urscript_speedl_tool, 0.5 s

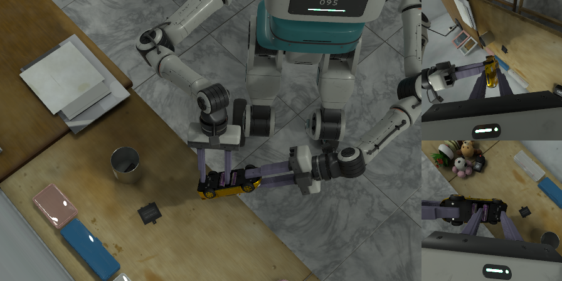R 17 1512 629, 2 92 -40, -99 8 11, 53. L 113 1496 618, -92 39 -1, 36 84 -41, 28. Camera 1732, 0 90 44, 100 0 0

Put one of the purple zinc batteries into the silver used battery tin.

speedl(in_tool([0.000, -0.035, -0.041, -0.11, -0.01, 0.01]), a=5) # right
rq_move(211) # right
speedl(in_tool([0.000, 0.000, 0.000, 0.00, 0.00, 0.00]), a=5) # left
rq_move(255) # left
